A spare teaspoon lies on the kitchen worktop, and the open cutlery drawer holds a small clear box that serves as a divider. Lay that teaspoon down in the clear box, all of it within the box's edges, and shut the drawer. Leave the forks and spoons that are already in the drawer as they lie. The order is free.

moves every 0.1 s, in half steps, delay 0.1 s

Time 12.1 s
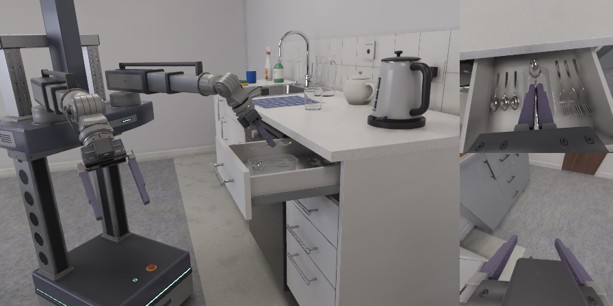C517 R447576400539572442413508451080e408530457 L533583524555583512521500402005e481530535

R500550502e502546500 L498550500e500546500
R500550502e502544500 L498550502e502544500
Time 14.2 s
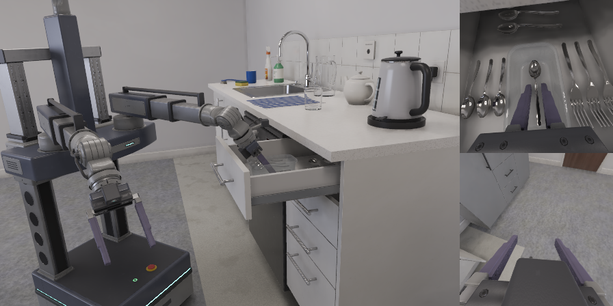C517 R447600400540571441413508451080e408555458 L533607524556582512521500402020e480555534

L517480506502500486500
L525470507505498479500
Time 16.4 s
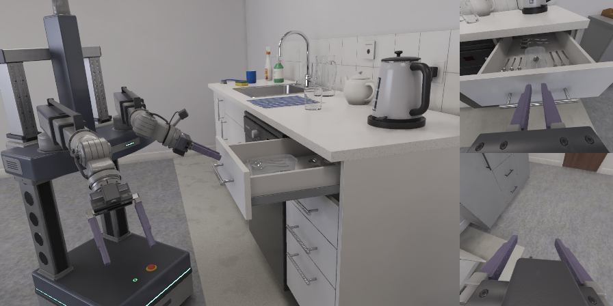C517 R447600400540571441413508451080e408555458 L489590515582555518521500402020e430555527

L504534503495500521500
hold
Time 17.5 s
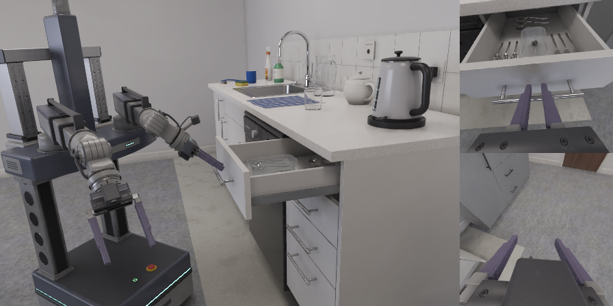C517 R447600400540571441413508451080e408555458 L490596516575565516521500402020e433555528

L515498506
L521498505
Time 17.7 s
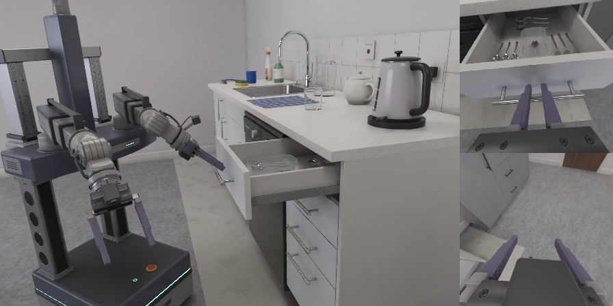C517 R447600400540571441413508451080e408555458 L492596516575565516522500402020e434555529

L525498505
L529498506
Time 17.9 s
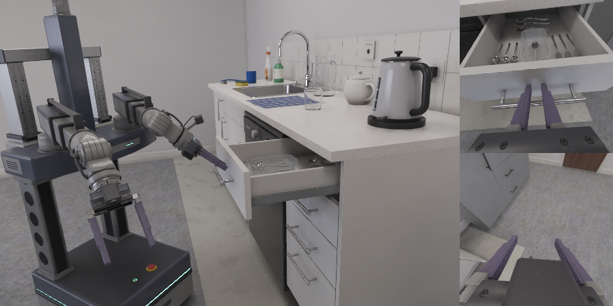C517 R447600400540571441413508451080e408555458 L494596516574565516521500402020e436555529

L535498510
L548498512
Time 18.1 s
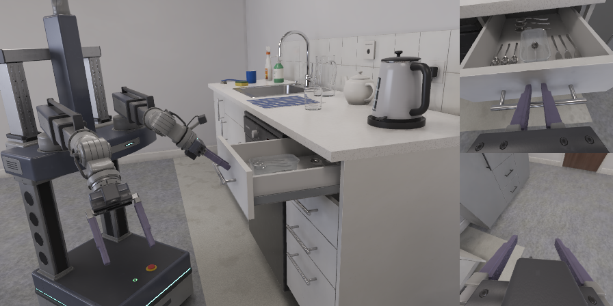C517 R447600400540571441413508451080e408555458 L497596517574565516521500402020e439555529

L563498516
R500498502 L579498518
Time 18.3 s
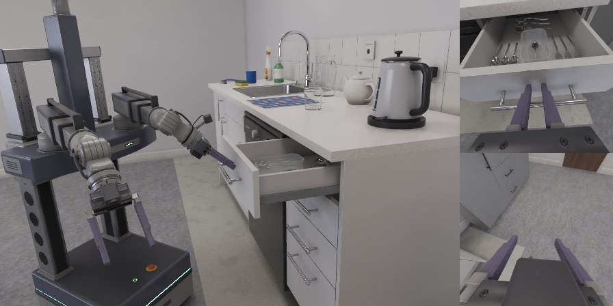C517 R447600400540571441413508451080e408555458 L501596518574565516521500402019e441555530

L587498521
L591498521
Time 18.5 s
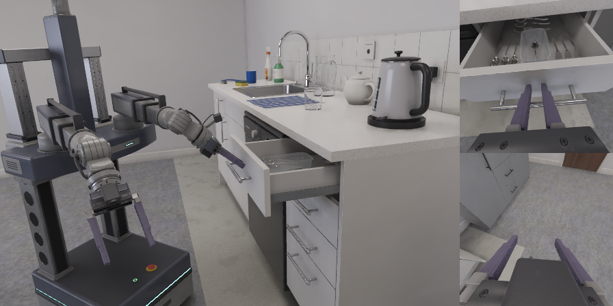C517 R447600400540571441413508451080e408555458 L512596520574565516522500402019e452555531

L591498521
L589498521
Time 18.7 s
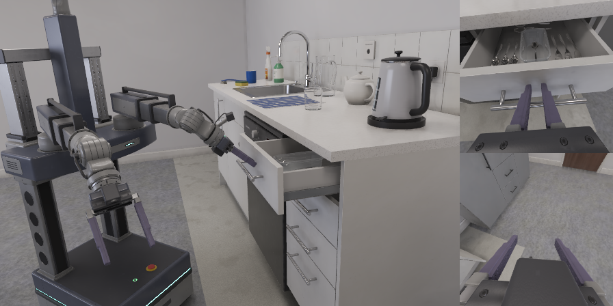C517 R447600400540571441413508451080e408555458 L519596522574565516522500402020e456555532

L589496521
L589496521
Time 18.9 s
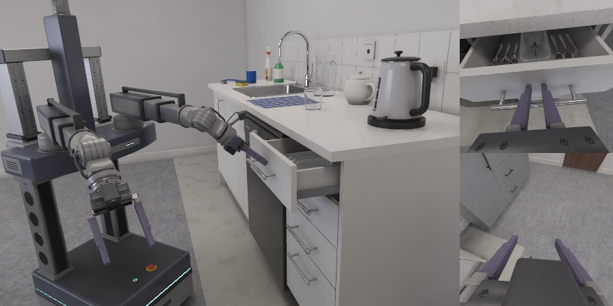C517 R447600400540571441413508451080e408555458 L528596524574565516522500402020e464555533

L589496521
L587496521
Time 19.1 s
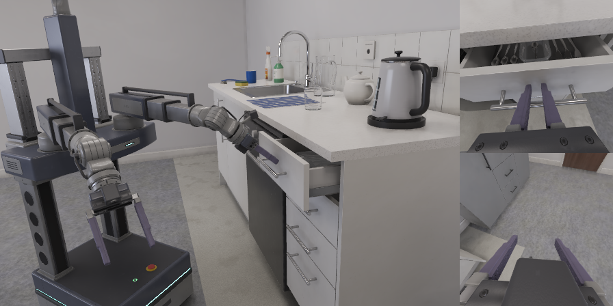C517 R447600400540571441413508451080e408555458 L537596526574565516522500402020e472555534

L581498520
L571498517
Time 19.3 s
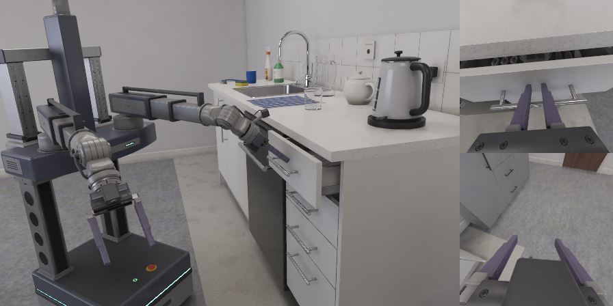C517 R447600400540571441413508451080e408555458 L549596529574565516522500402019e484555536

L556496513
L544496511
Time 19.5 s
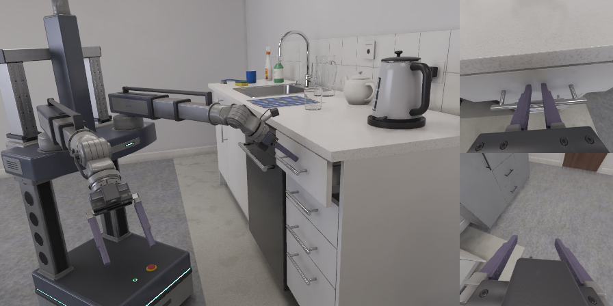C517 R447600400540571441413508451080e408555458 L553596530574565516522500402020e487555537

L533496508
L525496507
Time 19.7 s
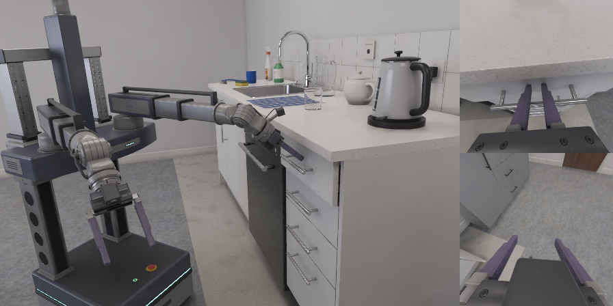C517 R447600400540571441413508451080e408555458 L558596531574565516522500402020e493555537

L519498506
L515498504
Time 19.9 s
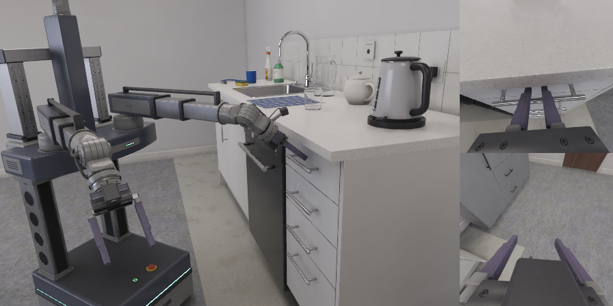C517 R447600400540571441413508451080e408555458 L560596531575565516522500402020e494555538

L513498504
hold
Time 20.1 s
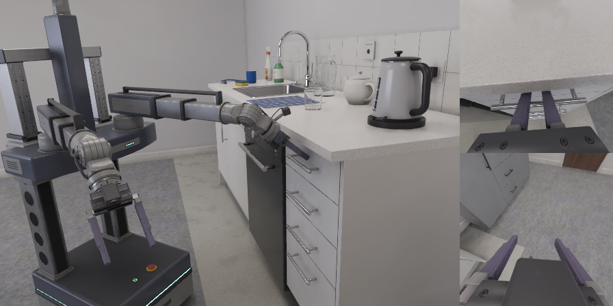C517 R447600400540571441413508451080e408555458 L562596532574565516521500402020e496555538

L506498503
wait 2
L492496499502500498500
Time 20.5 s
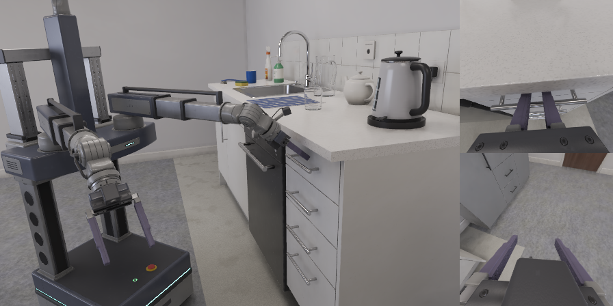C517 R447600400540571441413508451080e408555458 L562596532574565516522500402020e496555538

L477494497502500498512
L457492491500500496500
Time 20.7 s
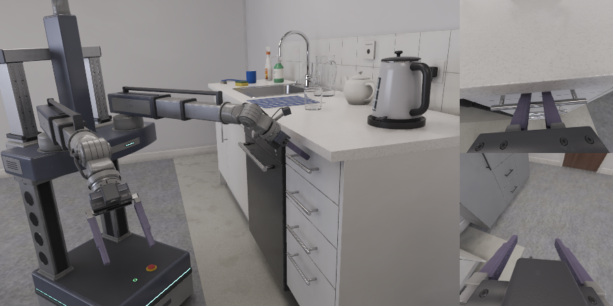C517 R447600400540571441413508451080e408555458 L561596532575565517522500402020e496555538

L442492487500500496535
L430494485
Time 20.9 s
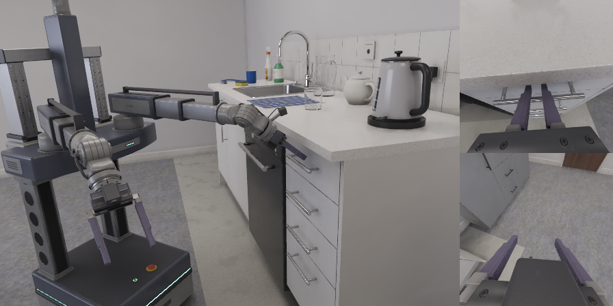C517 R447600400540571441413508451080e408555458 L557595531575564517522500402020e492555537

L423494483502500498540
L428494485502500498540
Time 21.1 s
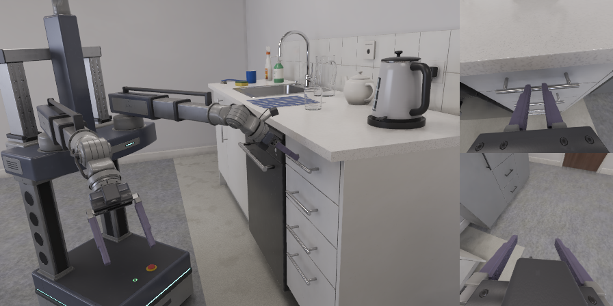C517 R447600400540571441413508451080e408555458 L550595529576563517522500402027e485555536

L438496488500500500540
L453498494500500500535
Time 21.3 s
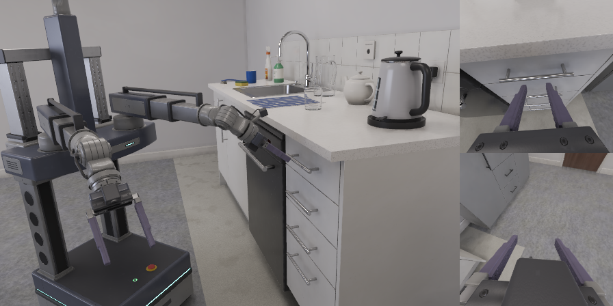C517 R447600400540571441413508451080e408555458 L541594527576562517522500402049e475555534

L467496496
L482498498
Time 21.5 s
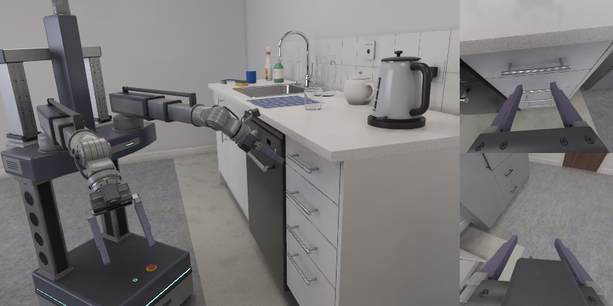C517 R447600400540571441413508451080e408555458 L536594526577562517522500402067e471555534

hold
hold
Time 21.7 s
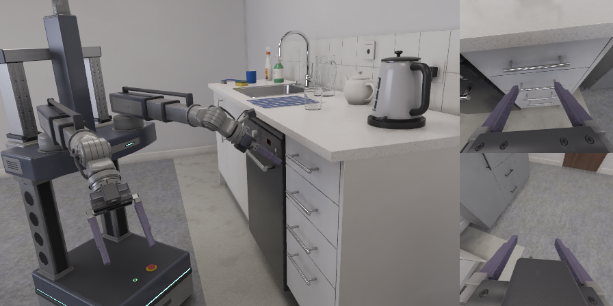C517 R447600400540571441413508451080e408555458 L535594526577562517522500402080e470555534

hold
hold
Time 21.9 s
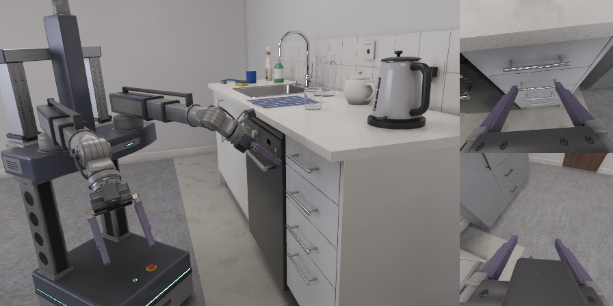C517 R447600400540571441413508451080e408555458 L535594526577562517522500402080e470555534

hold
hold
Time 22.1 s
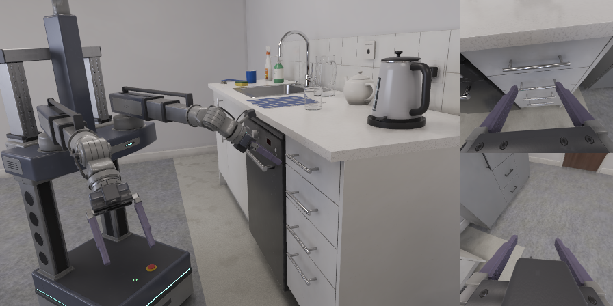C517 R447600400540571441413508451080e408555458 L535594526577562517522500402080e470555534

hold
hold
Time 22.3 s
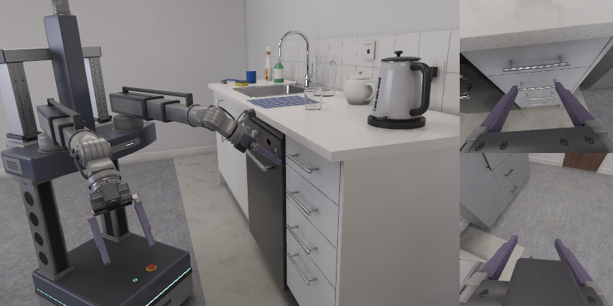C517 R447600400540571441413508451080e408555458 L535594526577562517522500402080e470555534

hold
